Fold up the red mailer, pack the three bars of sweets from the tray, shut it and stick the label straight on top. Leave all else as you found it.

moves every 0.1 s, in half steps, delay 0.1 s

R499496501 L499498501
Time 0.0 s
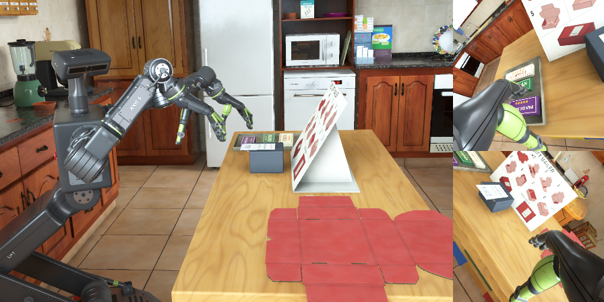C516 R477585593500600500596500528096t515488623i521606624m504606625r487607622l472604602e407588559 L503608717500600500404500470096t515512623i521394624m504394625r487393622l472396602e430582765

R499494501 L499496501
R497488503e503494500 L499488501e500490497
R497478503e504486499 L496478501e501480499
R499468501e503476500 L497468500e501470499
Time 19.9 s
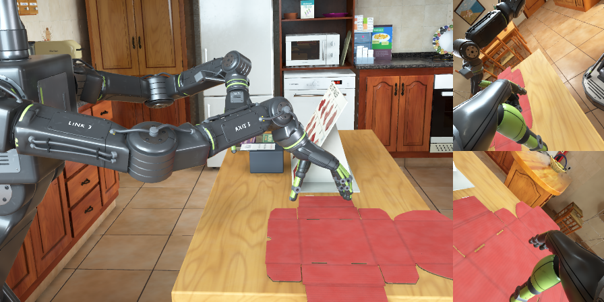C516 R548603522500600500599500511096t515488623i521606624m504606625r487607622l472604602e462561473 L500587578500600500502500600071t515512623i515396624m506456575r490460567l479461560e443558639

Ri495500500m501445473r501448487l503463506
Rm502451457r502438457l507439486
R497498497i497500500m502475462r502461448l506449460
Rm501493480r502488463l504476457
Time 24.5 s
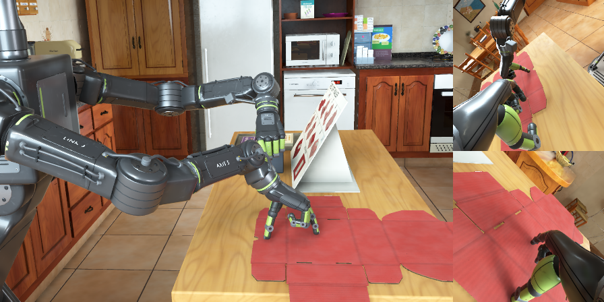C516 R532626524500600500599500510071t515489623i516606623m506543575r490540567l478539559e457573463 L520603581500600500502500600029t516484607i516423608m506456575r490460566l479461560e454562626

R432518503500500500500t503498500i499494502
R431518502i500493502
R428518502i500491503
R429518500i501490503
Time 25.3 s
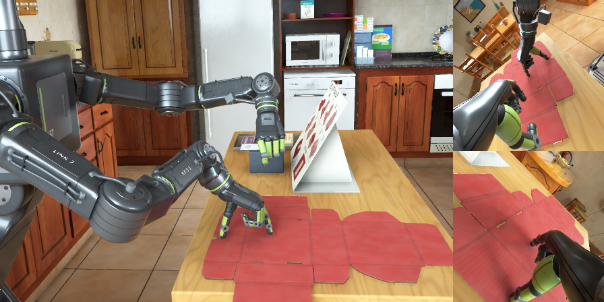C516 R506626527502600501599498510069t516488623i515601625m506543575r490540567l478539559e451580453 L520603581500600500502500600029t516484607i516423608m506456575r490460566l479461560e454562625

R441518501
R453518500
R469518499t503498499
Rt499500500
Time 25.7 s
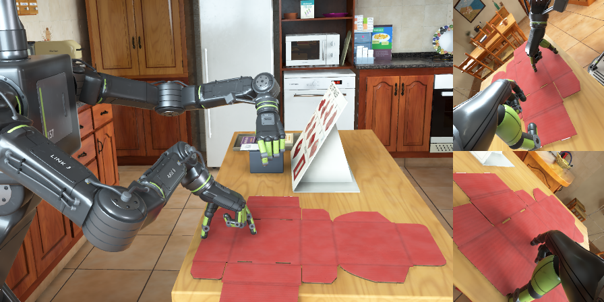C516 R497627528503600501599497510073t518486622i514605624m506543575r490540567l478539559e448584451 L520603581500600500502500600029t516484607i516423608m506456575r490460566l479461560e454562625

Rt499500500
hold
Rt499501500i502487504
Rt499502500
R490514495t500502500
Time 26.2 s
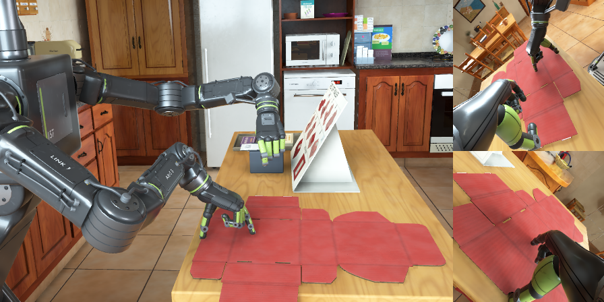C516 R496627528503600501599497509072t517487622i514605624m506543575r490540567l478539559e448584451 L520603581500600500502500600029t516484607i516423608m506456575r490460566l479461560e454562625

Rt500503500i503487503
Rt498504500
Rt496505500
Rt501503501
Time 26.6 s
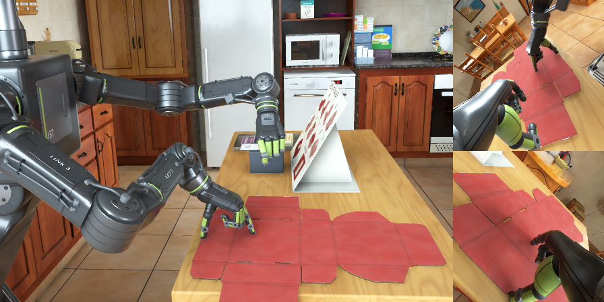C516 R496627528503600501599497509070t517489622i515605624m506543575r490540567l478539559e448584451 L520603581500600500502500600029t516484607i516423608m506456575r490460566l479461560e454562625

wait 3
Rt500502501
Rt498502501
Rt502502501
hold
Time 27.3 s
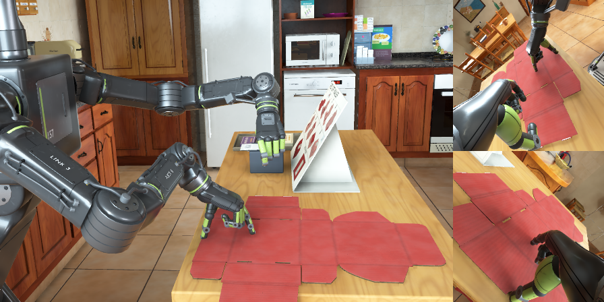C516 R496627528503600501600497509069t517490623i515605624m506543575r490540567l478539559e448584450 L520603580500600500502500600029t516484607i516423608m506456575r490460566l479461560e454562625

Rt500502500
Rt500502500
Rt502502500
Rt501502501
Rt500502501
Rt497502501
Rt501502500
hold
Rt498502500
R492514497498498507500t501502501
Ri501486503
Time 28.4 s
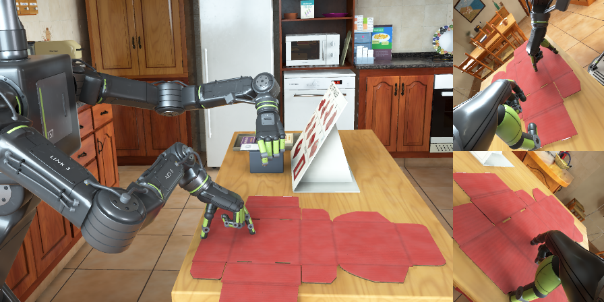C516 R496627528503600501599497509069t517490622i515605624m506543575r490540567l478539559e448584451 L520603580500600500502500600029t516484607i516423608m506456575r490460566l479461560e454562625

Rt501502501
Rt499502501
Rt502502501
Rt502502501
Rt500502500
Rt502502500
Rt501502500
hold
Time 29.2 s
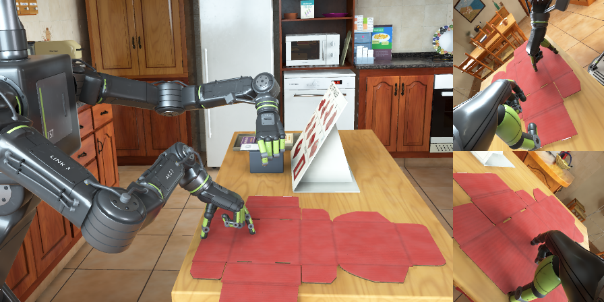C516 R497627528503600501599497510070t518490622i515605623m506543575r490540567l478539559e448584450 L520603581500600500502500600029t516484607i516423608m506456575r490460566l479461560e454562625

Rt501502501
Ri502487504
Rt499502501
Rt501502500
Rt499502500
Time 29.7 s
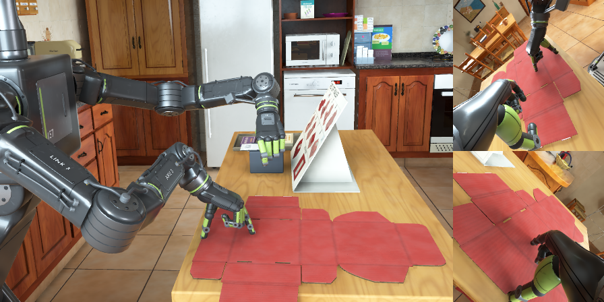C516 R496627528503600501599497510069t518490622i515605624m506543575r490540567l478539559e448584450 L520603581500600500502500600029t516484607i516423608m506456575r490460566l479461560e454562625

Rt501502500
hold
Rt499502500
Rt496502500
Rt501501501
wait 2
Rt500502500i502487503
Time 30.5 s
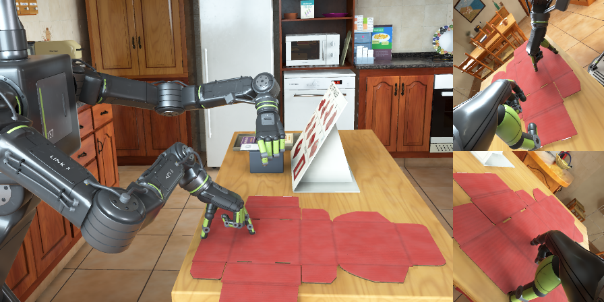C516 R496627528503600501599497510069t518490622i515605624m506543575r490540567l478539559e448584450 L520603581500600500502500600029t516484607i516423608m506456575r490460566l479461560e454562625

Rt497502500
Rt501502500
Rt500502501
hold
Rt497502501
Rt502502500
Rt501502500
Rt499502500
Rt501502501
hold
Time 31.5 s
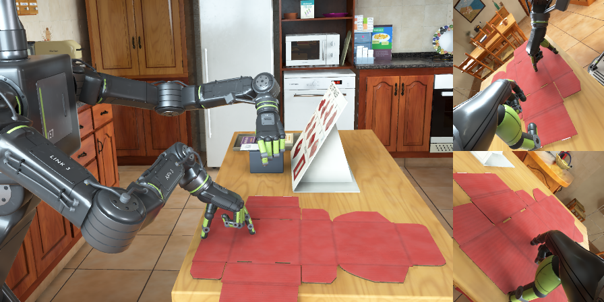C516 R496627528503600501599497510069t517490622i515605624m506543575r490540567l478539559e448584450 L520603580500600500502500600029t516484607i516423608m506456575r490460566l479461560e454562625

Rt501502501
R492508497t500502500
R493496498498500504500t496502500
R501486499499500501500t500501500i502487503
R517478498500502500500t500498501
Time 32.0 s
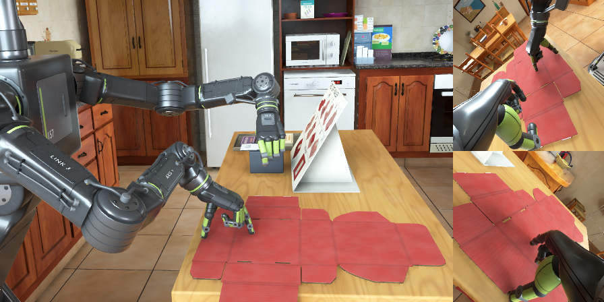C516 R496626528503600501599497510066t517491622i516601625m506543575r490540567l478539559e448584450 L521603581500600500502500600029t516484607i516423608m506456575r490460566l479461560e454562625

R536478494t497497501i500498501
R554488490500504503500t499497500i498510498e517478512
R554502490498504504500t501498500i498512497e516480515
R541510494500502503500t501499500i499510497
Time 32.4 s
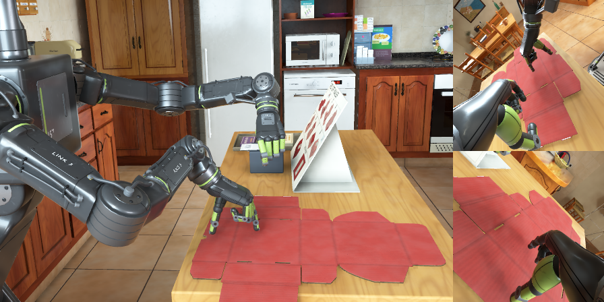C516 R504623527502600500600498508066t515489623i517596627m506543575r490540567l478539559e450581452 L520603581500600500502500600029t516484607i516423608m506456575r490460566l479461560e454562626

R523512495t499500500
R507512496
R500510497
hold
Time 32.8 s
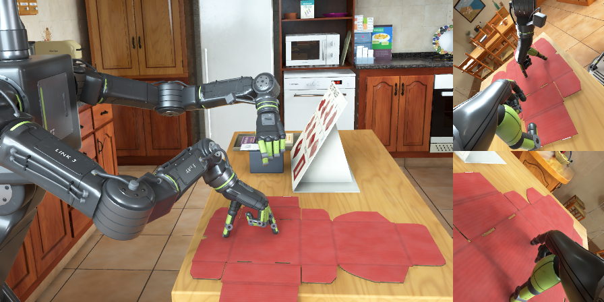C516 R510626526500600500600500507071t515488623i516606624m506543575r490540567l478539559e451580454 L521603581500600500502500600029t516484607i516423608m506456575r490460566l479461560e454562626

hold
hold
hold
hold
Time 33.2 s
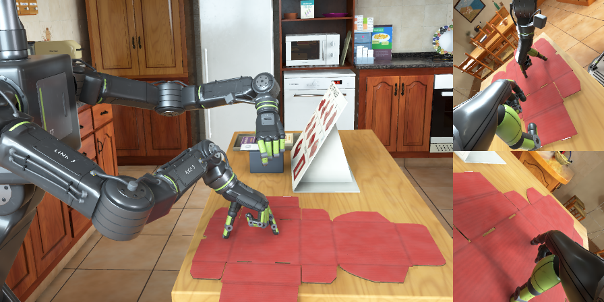C516 R510626526501600500600499507072t515487623i515606624m506543575r490540567l478539559e451580454 L520603581500600500502500600029t516484607i516423608m506456575r490460566l479461560e454562625

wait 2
R496506498i499500500
R496510498
R496512496
R496514496t501501501
R489514497i501500500
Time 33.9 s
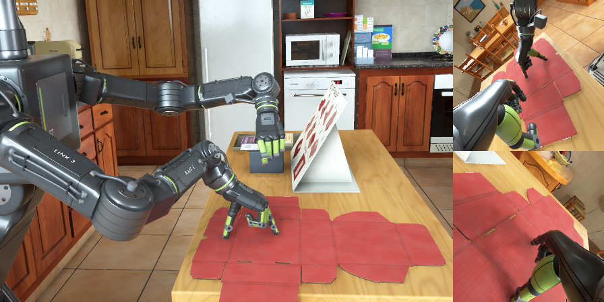C516 R510627527501600501600499507073t514487623i514606624m506543575r490540567l478539559e451580454 L520603581500600500502500600029t516484607i516423608m506456575r490460566l479461560e454562625

R476514498499500501500t502502501
R460516499499498501500
R443516501499496501500
R443518501500496500500t503497499i501498501
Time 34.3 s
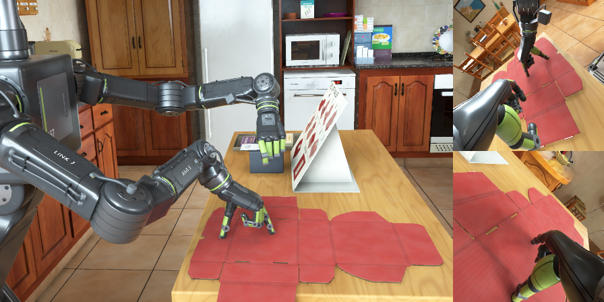C516 R506626527500600500600500508069t514492624i515607623m506543575r490540567l478539559e451581453 L521603580500600500502500600029t516484607i516423608m506456575r490460566l479461560e454562625

R453518500t503495499i501497501
R468516498t503495499
R482516498497498500500t503495499i501496501
Ri501495501
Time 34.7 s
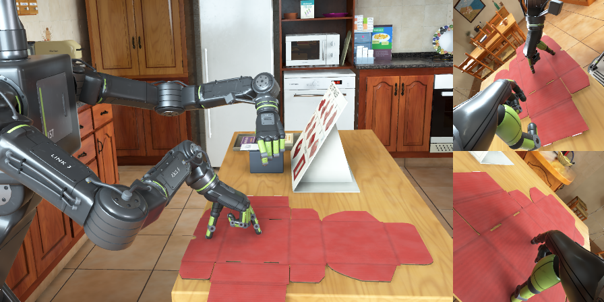C516 R499627528500600501600500510071t515489623i516608623m506543575r490540567l478539559e449583451 L520603581500600500502500600029t516484607i516423608m506456575r490460566l479461560e454562626

R489516497500500500500t503496499i501494502
R489516497i500492502
Ri500490503
Rt502497499i500489503
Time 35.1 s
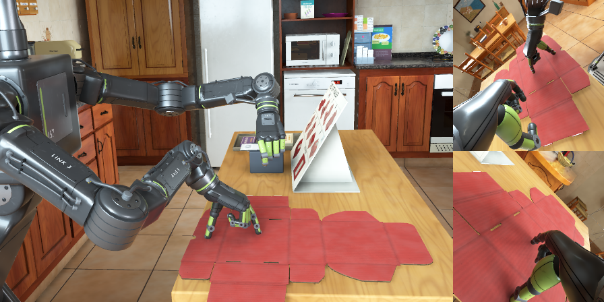C516 R499627528501600501599499510073t515487623i516607623m506543575r490540567l478539559e449583451 L521603580500600500502500600029t516484607i516423608m506456575r490460566l479461560e454562625

Ri500487504
Ri501486504
Rt502499500i501486504
Rt502500500
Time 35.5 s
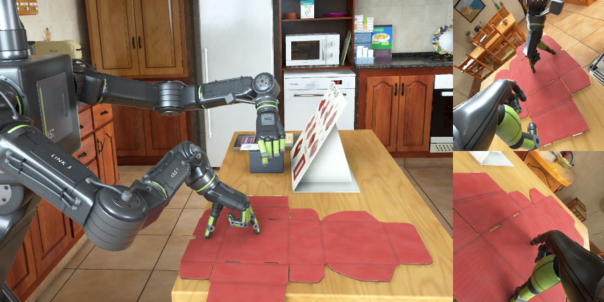C516 R500627528502600501599498510073t516486622i515604624m506543575r490540567l478539559e448583451 L520603581500600500502500600029t516484607i516423608m506456575r490460566l479461560e454562626

hold
Rt502501501
hold
Rt502502501
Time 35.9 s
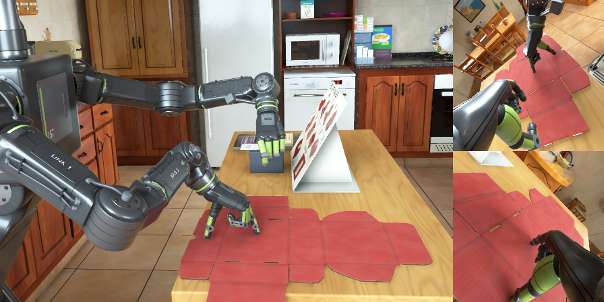C516 R500627528502600501599498510073t516485622i515604624m506543575r490540567l478539559e448583451 L520603581500600500502500600029t516484607i516423608m506456575r490460566l479461560e454562626

Rt501503501
hold
Rt501503501
hold
Rt501504501
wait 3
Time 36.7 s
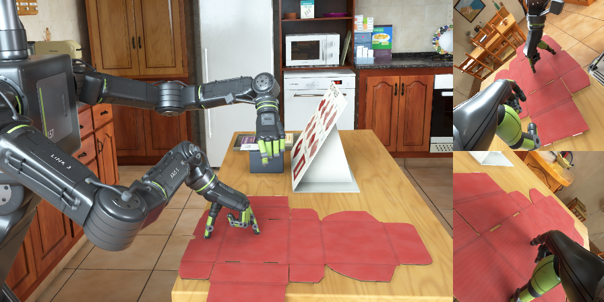C516 R499627528502600501599498510073t515486622i515604624m506543575r490540567l478539559e448583451 L520603581500600500502500600029t516484607i516423608m506456575r490460566l479461560e454562625

Rt501505502
hold
hold
Rt501505501
Rt501505501
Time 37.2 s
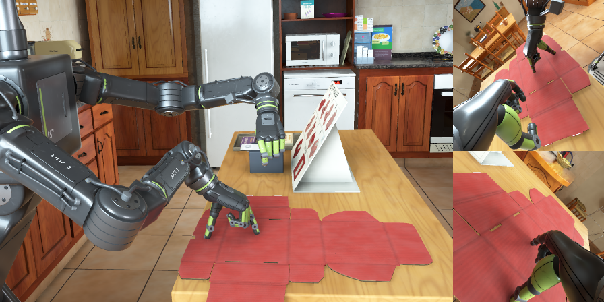C516 R499627528502600501599498510072t515487623i515604624m506543575r490540567l478539559e448583451 L520603581500600500502500600029t516484607i516423608m506456575r490460566l479461560e454562625

Rt501506501
R486516497
R477516496498498504500
R470518498t502505501
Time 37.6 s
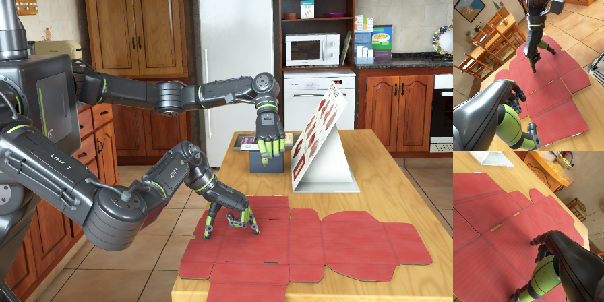C516 R499626528501600501599498510070t515488623i515603624m506543575r490540567l478539559e448583451 L520603581500600500502500600029t516484607i516423608m506456575r490460566l479461560e454562625

R468518498499496501500
R470520498t502499500
hold
Ri501493501
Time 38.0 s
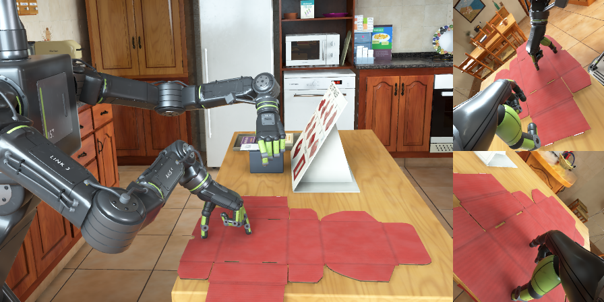C516 R495626528501600501599499512062t515494624i515599626m506543575r490540567l478539559e448584450 L521603580500600500502500600029t516484607i516423608m506456575r490460566l479461560e454562625

Rt502498499
Ri501494501
Rt503498500
Rt503498500
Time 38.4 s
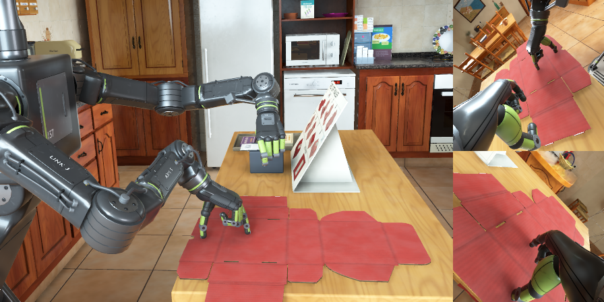C516 R495626528501600501599499512062t515494623i515599625m506543575r490540567l478539559e448584450 L520603581500600500502500600029t516484607i516423608m506456575r490460566l479461560e454562625

Ri501493502
Ri500492502
hold
Rt503498500
hold
Rt504498499i501493501
Rt504498499
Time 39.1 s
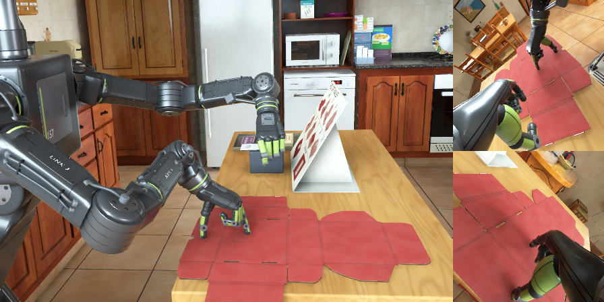C516 R495626528501600501599499512062t515494624i515599626m506543575r490540567l478539559e448584450 L520603581500600500502500600029t516484607i516423608m506456575r490460566l479461560e454562625

Ri501494501
hold
Ri501493502
Rt505498500i501492502
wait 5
Rt504498500
hold
Rt503498500
hold
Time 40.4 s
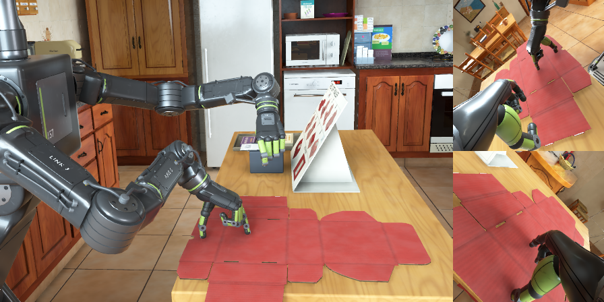C516 R495626528501600501599498513063t515494623i516599626m506543575r490540567l478539559e448584450 L520603580500600500502500600029t516484607i516423608m506456575r490460566l479461560e454562625

R483520497
R476518498500498503500
R472518496
R472516496499498501500i500492502
R477516496497498503500
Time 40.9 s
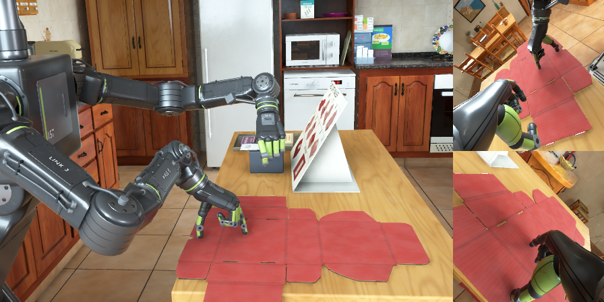C516 R493626528501600501599499513063t516493623i515600625m506543575r490540567l478539559e447585449 L521603581500600500502500600029t516484607i516423608m506456575r490460566l479461560e454562625

hold
Ri501493501
Ri501493501
Ri501494501
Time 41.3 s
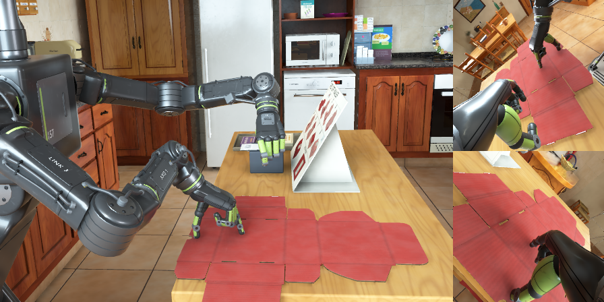C516 R491626528501600500599499514063t517493623i515600625m506543575r490540567l478539559e447585449 L520603581500600500502500600029t516484607i516423608m506456575r490460566l479461560e454562625

hold
Ri501493502
Ri501492502
hold
hold
hold
hold
Ri501491502
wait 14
Ri502492502
hold
hold
hold
hold
hold
hold
hold
Ri501492502
hold
hold
Ri501493501
Ri501494501
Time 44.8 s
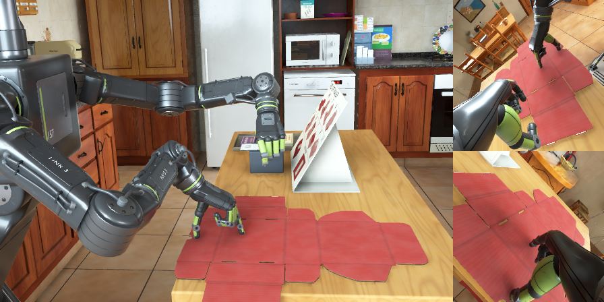C516 R492626528501600500599499514063t517493623i516600626m506543575r490540567l478539559e447585449 L520603581500600500502500600029t516484607i516423608m506456575r490460566l479461560e454562625

hold
hold
R489516497
hold
Ri500492502
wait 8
Ri501493502
hold
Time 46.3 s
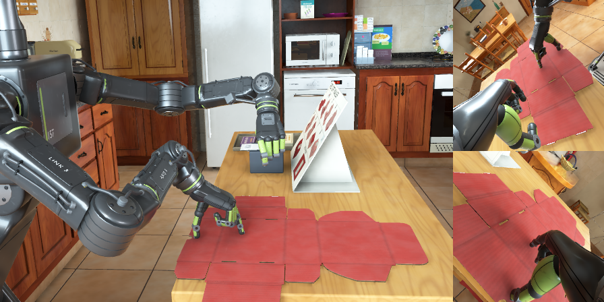C516 R491626528501600500599499514063t517493623i515600625m506543575r490540567l478539559e447585449 L520603581500600500502500600029t516484607i516423608m506456575r490460566l479461560e454562625

Ri501494501
Ri501495501
Ri501496501
hold
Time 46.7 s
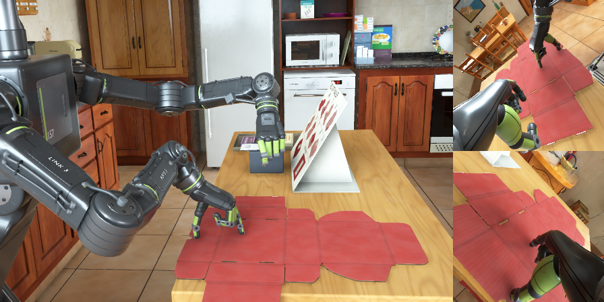C516 R491626528501600500599499514063t517494623i515600625m506543575r490540567l478539559e447585449 L520603581500600500502500600029t516484607i516423608m506456575r490460566l479461560e454562625

hold
Ri501496501
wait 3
R492508497500500500500
R494496497 L499498496
R497480497i501497501 L498502486
R496464496502498496500t499497500 L495506472
R481468488503494486500t497496500i499505498 L492514445
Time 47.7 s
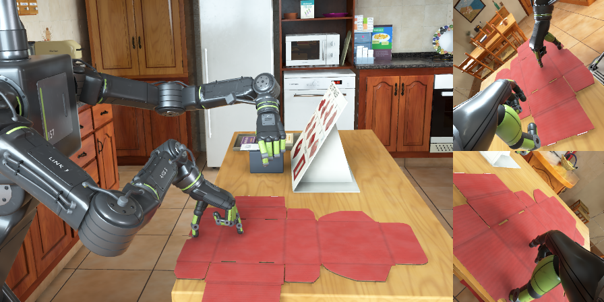C516 R491625528501600500599499514063t518492623i516597626m506543575r490540567l478539559e447584449 L521604580500600500502500600029t516484607i516423608m506456575r490460566l479461560e454563625

R464480479506488478500i499507498 L491522418
R454490477508486473500i499507498e468506445 L491530399500502500500
R453494476509484472500 L491534391
R454496477508484473500 L491536388
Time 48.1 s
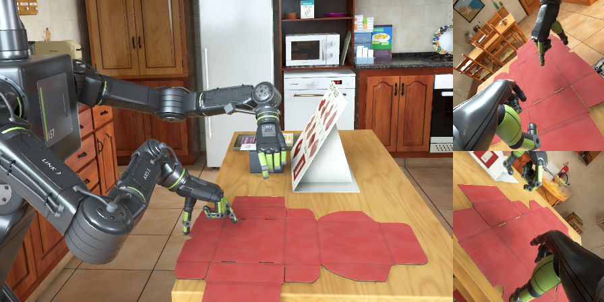C516 R486620525515599505596484521071t516488623i515605624m506543575r490540567l478539559e443585441 L519609564500600500502500600029t516484607i516423608m506456575r490460566l479461560e457566619

R454496477508484473500 L492536389500502500500e520516437
R454494477509484472500 L492538398e519514436
R457498477511484473500 L493542413e512518440
R462506480508486476500 L493552446499500499500e503522456
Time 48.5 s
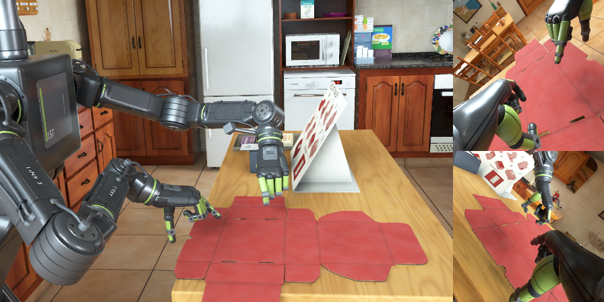C516 R477619520535593513588463531071t515488623i515605624m506543575r490540567l478539559e432587429 L518617540499600500504500600029t516484607i516423608m506456575r490460566l479461560e461570606

R469516485505490482500 L496554479
R483524494503494489500 L499544499
R494526500 L498528504
R500516500 L497512503
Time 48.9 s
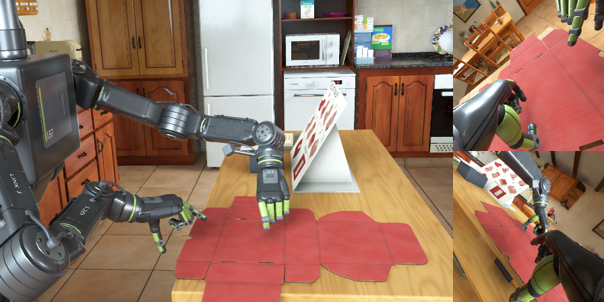C516 R471622517546587521579450536071t515488623i515605624m506543575r490540567l478539559e422588421 L517628533500600500504500600029t516484607i516423608m506456575r490460566l479461560e461575599

L499502501
hold
hold
hold
